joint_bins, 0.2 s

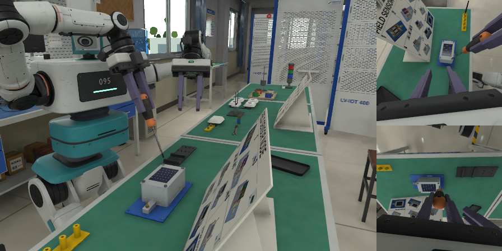R joints 130 23 -89 116 -72 87 -92, 375 -30 237, 39 5 -92, -9 100 1, 32. L joints 106 54 -78 116 -74 73 9, 445 98 227, 30 -49 -82, -85 -52 0, 46. Torso joints 254. Base. Camera 959 -607 427, -57 77 -29, 81 59 1

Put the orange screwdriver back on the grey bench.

109 147 136 143 115 109 64 1 145 99 116 114 118 152 183 92 128 128 128 128
